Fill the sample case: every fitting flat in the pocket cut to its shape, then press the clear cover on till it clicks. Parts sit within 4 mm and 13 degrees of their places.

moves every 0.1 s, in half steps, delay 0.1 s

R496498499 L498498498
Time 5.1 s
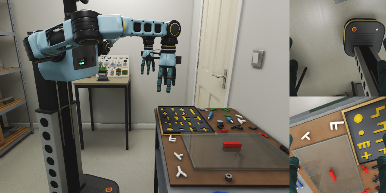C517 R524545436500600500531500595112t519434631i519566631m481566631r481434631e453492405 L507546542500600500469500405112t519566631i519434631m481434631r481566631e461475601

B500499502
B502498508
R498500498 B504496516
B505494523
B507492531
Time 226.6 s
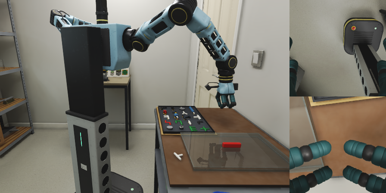C517 R600577453509600499513500599013t519486609i519514609m481514609r481485609e538473440 L418536620500600500587500450112t519566631i519434631m481434631r481566631e351464588

R575482501500514502500
R551486501500510500500
R528492499500506500500
hold
hold
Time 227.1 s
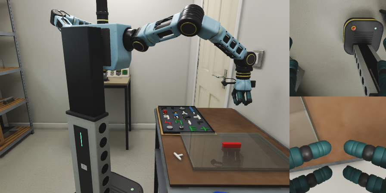C517 R615574454506600499522500598013t519486609i519514609m481514609r481485609e546481444 L419536620500600500587500450112t519566631i519434631m481434631r481566631e351464588

hold
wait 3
R496498499
R496496499
hold
hold
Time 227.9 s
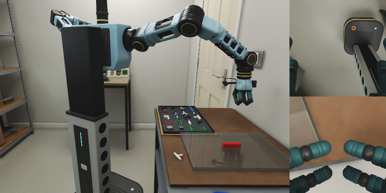C517 R616574453506600498522500597013t519486609i519514609m481514609r481485609e546482444 L419536620500600500587500450112t519566631i519434631m481434631r481566631e351464588

hold
R485502493500504498500t500498500i500502500m500503500r500498500
R471504483499508496500
R450508466499516494500m500502500
R429510451499522492500
R404516435496530490500
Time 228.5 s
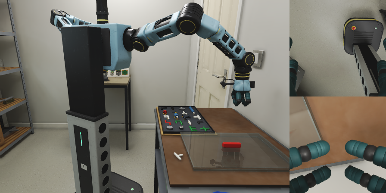C517 R613574451508600498526500597016t519484609i519516609m481516609r481484609e544479443 L419536620500600500587500450112t519566631i519434631m481434631r481566631e351464588

R385520422496536487500e437438478
R367524411494542487500e437434489
R360526408493546485500e447434501
R354526405492548487500e479434532
R352526408492548487500e519440564
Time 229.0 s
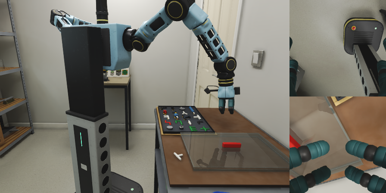C517 R590579436516598491549500587016t519484609i519516609m481516609r481483609e532466440 L418536620500600500587500450112t519566631i519434631m481434631r481566631e351464588

R354526407490548488500e552462580
R354526405488548488500e565492572
R355524401486548488500e563520550
R357524399484546489500
R362522406486544490500
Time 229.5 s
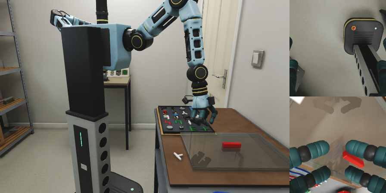C517 R561585417519596478575500566017t519484609i519516609m481516609r481483609e540460452 L418536620500600500587500450112t519566631i519434631m481434631r481566631e351464588

R372522417486540492500
R395528431487534494500
R418534447489526496500e532574488
R446538467494518499500e529570493
R470534481496510501500
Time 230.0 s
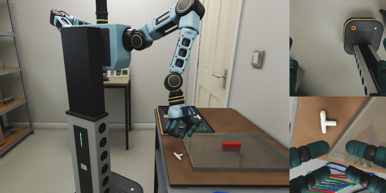C517 R536590401517592465590499543017t519484609i519516609m481516609r481483609e546472450 L418536620500600500587500450112t519566631i519434631m481434631r481566631e351464588

R486524492
hold
R496506501
R498502500
hold
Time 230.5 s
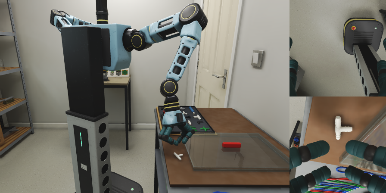C517 R532595398516592463592500539017t519484609i519516609m481516609r481483609e549479449 L418536620500600500587500450112t519566631i519434631m481434631r481566631e351464588

hold
hold
hold
R500502500
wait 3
R501508496
R503520491
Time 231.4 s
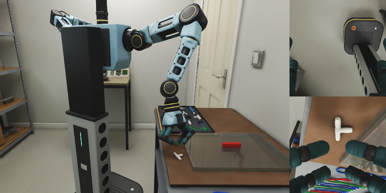C517 R532595399516592463592500539017t519484609i519516609m481516609r481483609e549479449 L418536620500600500587500450112t519566631i519434631m481434631r481566631e351464588

R504532489500502498500
R504540487
R505540491
R501536494
R499528496e511538506
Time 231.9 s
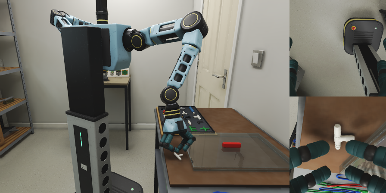C517 R533602396516591463592500539017t519484609i519516609m481516609r481483609e551487449 L418536620500600500587500450112t519566631i519434631m481434631r481566631e351464588

R498520498e509530507
Re507520507
R498506500
R500502500
hold
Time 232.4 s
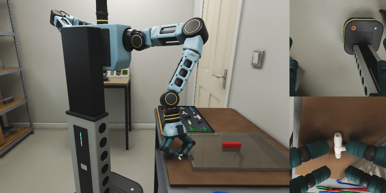C517 R533605396516591463592500538017t519484609i519516609m481516609r481483609e553492450 L418536620500600500587500450112t519566631i519434631m481434631r481566631e351464588

hold
Rt500505500i500495500m500495500r500505500
hold
Rt500505500i500495500m500495500r500505500
Rt500505500i500495500m500495500r500505500
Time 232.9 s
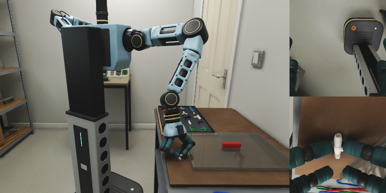C517 R533605396516591463592500538008t519488609i519512609m481513609r481487609e553492450 L418536620500600500587500450112t519566631i519434631m481434631r481566631e351464588

Rt500505500i500495500m500495500r500505500
Rt500505500i500495500m500495500r500505500
Rt500503500m500495500r500505500
R498498500t500501499i500498498m500499499r500501499
R500494500t500502497i500495496m500497497r500502497
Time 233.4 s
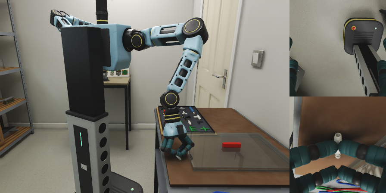C517 R533605396516591463592500538000t519493610i519508610m481507610r481493609e553492450 L418536620500600500587500450112t519566631i519434631m481434631r481566631e351464588

R500486498
R500478498t500504498i500494496m500496497r500504497
R498468502500498500500i500493496r500505498
R499460508500494500500t500503499i500495497m500498499r500503499
R506448521500482500500t500503498
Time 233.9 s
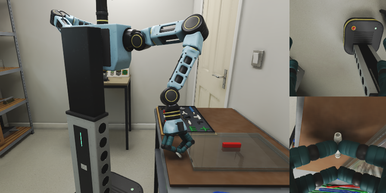C517 R533601396516591463592500539000t519493609i519508610m481506608r481494608e552489450 L418536620500600500587500450112t519566631i519434631m481434631r481566631e351464588

R511440539500466500500
R517446564500444500500m500497498
R524458589500426500500t500504497i500494495m500496497r500503497
R527476609500410500500i500493495m500495497r500504497
R529488623502400500500t500505496i500492494m500495496r500505496
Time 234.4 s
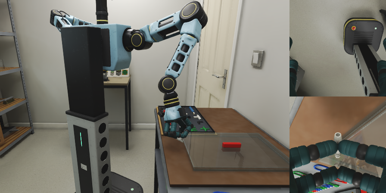C517 R537591408527591469575501566000t519493609i519508610m481506608r481494608e550477452 L418536620500600500587500450112t519566631i519434631m481434631r481566631e351464588

R527496631502396500500m500494496
R527500635502396500500t500506496i500491493r500506496
R524500638502396498500
R522500640502396498500m500494496
R519500643502396500500
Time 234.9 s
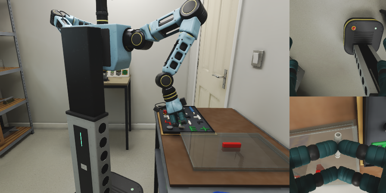C517 R543590434540592494514501599000t519493609i519508610m481505608r481494608e551473456 L418536620500600500586500450112t519566631i519434631m481434631r481566631e351464588

R517500645502396500500
R515500646502398500500
R513500646502398500500
R511500646502398500500
R509500647502398500500
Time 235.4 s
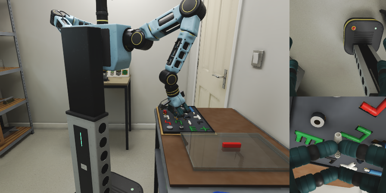C517 R547591464534592521446500584000t519493609i519508610m481505608r481494608e551468460 L418536620500600500587500450112t519566631i519434631m481434631r481566631e351464588

R507498649502400500500
R505498649502402500500
R504498641502406500500
R504502631502414500500
R504516607502428500500
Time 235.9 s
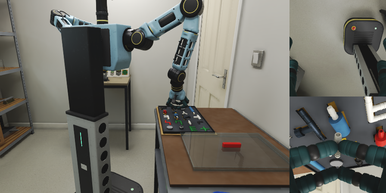C517 R548591494513592538405500531000t519493609i519508610m481505608r481494608e551465465 L418536620500600500586500450112t519566631i519434631m481434631r481566631e351464588

R502532583502446500500
R501540553502466500500
R501538528502482500500
R500524512
Rt500505497i500492494m500495497r500505497
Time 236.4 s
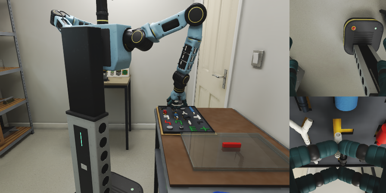C517 R549597508500592540400500501000t519493609i519508610m481505608r481494608e556472469 L418536620500600500587500450112t519566631i519434631m481434631r481566631e351464588

Rt500503497i500494495m500497498r500503498
Rt500503498i500495496m500498499r500502499
hold
hold
R500504500506498501500
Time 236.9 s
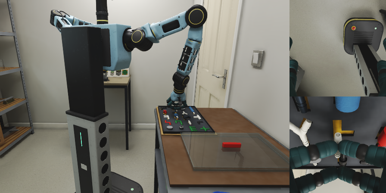C517 R549598508500591541400500500000t519493609i519508610m481506609r481494608e557473469 L418536620500600500587500450112t519566631i519434631m481434631r481566631e351464588

R500508500510498500500e499520470
R500514500516496499500e499528462
R500518500516496499500e500534465
R498518500e499532472
R498516498506498501500e501522484
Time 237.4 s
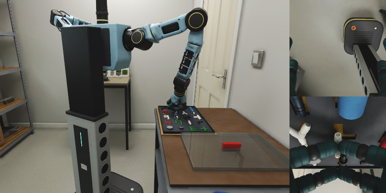C517 R549600509499588548400500498000t519493609i519508610m481506609r481494608e557477463 L418536620500600500587500450112t519566631i519434631m481434631r481566631e351464588

R497512496e500516490
R499508496e501510496
hold
hold
hold
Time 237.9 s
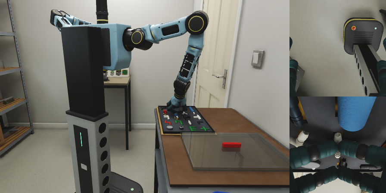C517 R549602509499587549400500498000t519493609i519508610m481506609r481494608e557481461 L418536620500600500587500450112t519566631i519434631m481434631r481566631e351464588

R500500498t500502499i500496498m500498499r500502499
Rt500501499i500499499m500499499r500501499
Rt500499500i500501500m500501500r500499500
Rt500497500i500504500m500503500r500497500
R498496498t500494500i500506500m500506500r500495500
R498492498t500494500i500506500m500507500r500494500
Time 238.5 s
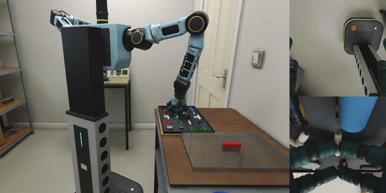C517 R549602508499587549400500498000t519492609i519508610m481507609r481493609e557481461 L418536620500600500587500450112t519566631i519434631m481434631r481566631e351464588

R498484498i500504499r500495500
R498476498
R498470498
R499464496498500500500
R503452493492498499500
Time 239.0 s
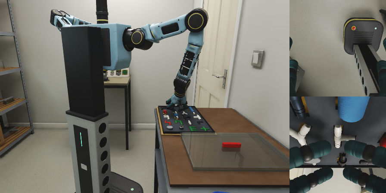C517 R549599508499587549400500498013t519486609i519515609m481514609r481486609e556478461 L418536620500600500587500450112t519566631i519434631m481434631r481566631e351464588

R506434489484496499500
R513414480469492499500
R517400471455488498500e417402468
R525392457440484494500e410406475
R527392447428482492500e421420489
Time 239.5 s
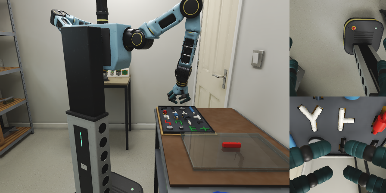C517 R551585506498593536400500494013t519486609i519515609m481514609r481486609e548462461 L418536620500600500587500450112t519566631i519434631m481434631r481566631e351464588

R533394442419480490500e440444496
R535396441414480486500e464472494
R537402443416480484500e487494494
R535410445422482483500e506506497
R530424452434484483500e516514499
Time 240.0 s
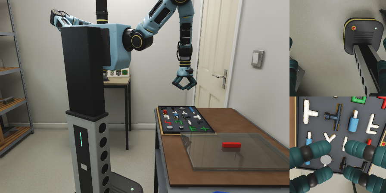C517 R557565494503599483402500481013t519486609i519515609m481514609r481486609e536451459 L418536621500600500586500450112t519566631i519434631m481434631r481566631e351464588

R524436461447488485500e520516501
R518454473459490489500e520516501
R513468480470494493500e516514501
R506482489483496495500e513512502
hold
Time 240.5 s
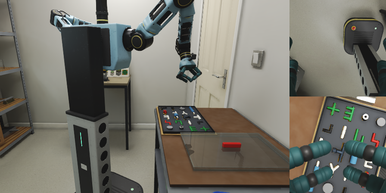C517 R562552485514586451404500472013t519486609i519515609m481514609r481486609e538453459 L418536620500600500587500450112t519566631i519434631m481434631r481566631e351464588

R499496496
hold
hold
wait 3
Rt500494507i500505507m500506507r500494507
Rt500479518i500521519m500521519r500478519
